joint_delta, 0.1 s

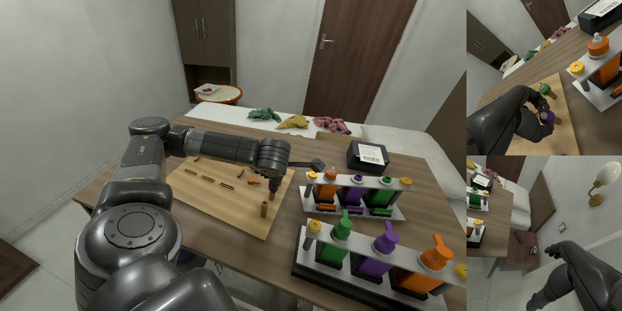R joints 15 119 15 121 108 -67 38, 364 -335 1191, 0 0 -100, 100 0 0, 96, tips 15 -12 123, 21 106 124, 4 106 125, -13 107 122, -28 104 102. L joints 68 72 -73 129 44 -94 96, 407 350 931, 0 -1 -100, -74 -67 0, 26, tips 16 -26 125, 23 -67 126, 6 -67 126, -10 -41 63, -21 -39 57. Torso joints 294. Base. Head 54 37. Camera 61 70 1397, 44 65 -62, 81 -59 -3

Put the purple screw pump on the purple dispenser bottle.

Rt500500500 L499500500500499501501485t500491498i499504499m500504499r500500497l500500498 B500500500
